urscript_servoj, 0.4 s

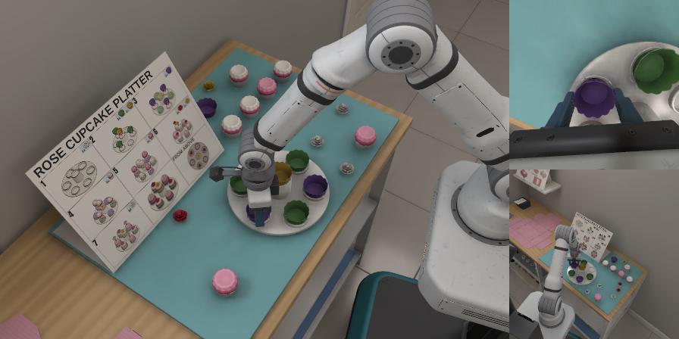R joints -12 39 111 -1 30 -11, 545 105 51, -1 -1 -100, 41 -91 0, 56. Torso joints 580. Camera 325 736 1096, 20 -56 -80, -95 -32 -1
servoj([-0.2159, 0.6823, 1.9418, -0.0115, 0.5242, -0.1949])
rq_move(124)
set_torso([0.580])

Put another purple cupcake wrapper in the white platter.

servoj([-0.2155, 0.6837, 1.9420, -0.0115, 0.5222, -0.1950])
rq_move(85)
